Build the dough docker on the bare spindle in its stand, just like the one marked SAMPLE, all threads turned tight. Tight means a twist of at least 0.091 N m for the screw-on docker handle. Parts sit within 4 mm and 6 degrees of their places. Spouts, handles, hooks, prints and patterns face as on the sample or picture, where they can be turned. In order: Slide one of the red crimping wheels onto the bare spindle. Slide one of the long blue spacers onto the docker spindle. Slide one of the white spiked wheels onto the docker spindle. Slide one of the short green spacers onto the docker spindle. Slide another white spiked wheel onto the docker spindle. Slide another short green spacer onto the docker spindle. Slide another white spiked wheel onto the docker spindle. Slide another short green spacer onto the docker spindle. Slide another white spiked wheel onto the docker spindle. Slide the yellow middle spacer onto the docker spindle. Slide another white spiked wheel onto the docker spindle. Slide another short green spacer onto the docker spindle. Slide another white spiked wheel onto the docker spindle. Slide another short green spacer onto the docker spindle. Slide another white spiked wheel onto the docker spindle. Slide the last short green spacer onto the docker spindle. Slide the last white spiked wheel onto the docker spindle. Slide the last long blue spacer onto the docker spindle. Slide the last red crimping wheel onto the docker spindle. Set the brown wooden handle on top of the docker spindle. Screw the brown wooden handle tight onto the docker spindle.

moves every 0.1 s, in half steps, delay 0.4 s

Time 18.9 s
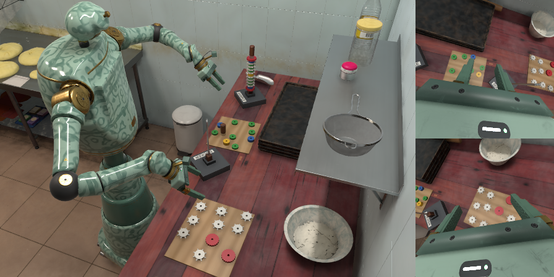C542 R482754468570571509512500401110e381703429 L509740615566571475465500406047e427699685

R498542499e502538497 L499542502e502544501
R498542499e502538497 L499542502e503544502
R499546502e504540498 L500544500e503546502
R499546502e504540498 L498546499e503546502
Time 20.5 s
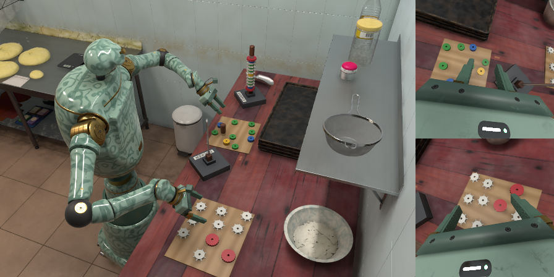C542 R482791468570571509512500401110e384735427 L509776615566571475465500406047e429736686

R498512499 L500510500e502514501
hold
L499502502
hold
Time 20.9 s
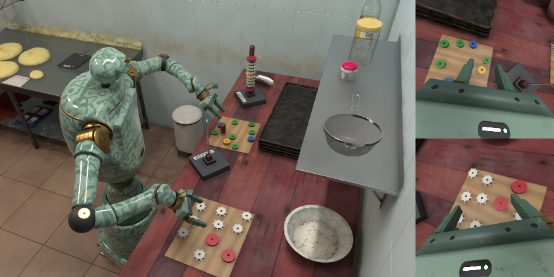C542 R482797468570571509512500401110e385741426 L509782615566571475465500406047e430744687

hold
R503508495500502500460 L514510500
R510518490500504500460 L533518498500498500500
R518530481500508500469 L556532497
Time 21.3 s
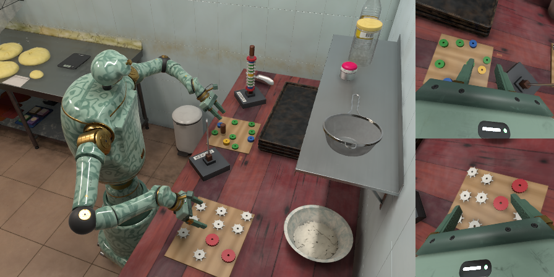C542 R482799468570571509512500401110e385742425 L509783615566570475465500406047e430745687

R523538474500510500500 L573540497500496500500
R526544469500512500500 L586548499
R527546468500512500500 L592550500500496500500
R526550469500512500500 L595552500501494498500
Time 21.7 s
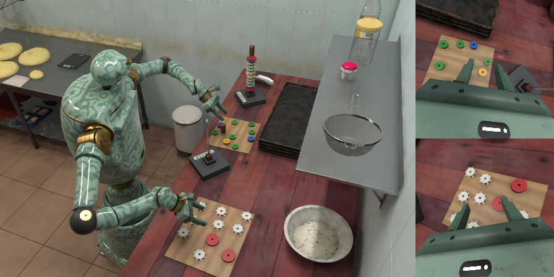C542 R484802466570571507510500400067e386744426 L516787615566571475466499406047e433748684

R524550473500510500500 L593552499501494498500
R514546483500508500500 L586560499501496498500
R507536490 L573564500501496498500
R501526498 L549566500
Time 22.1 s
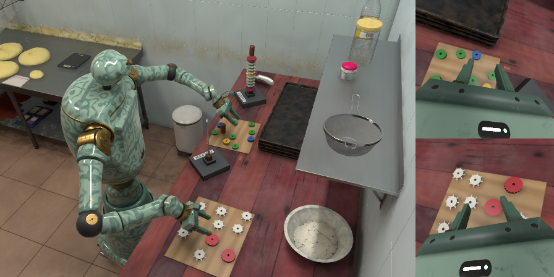C542 R490812459571571501501500400067e389752429 L534797615567571478469499405047e443754674

R500516500 L524560500
R499508502 L509546501
L502530501
R498500499 L500514500
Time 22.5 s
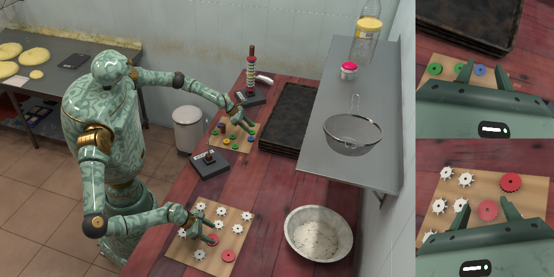C542 R492819457571571499498500400067e390757431 L549809614567571479471500404047e449758664

hold
hold
hold
hold
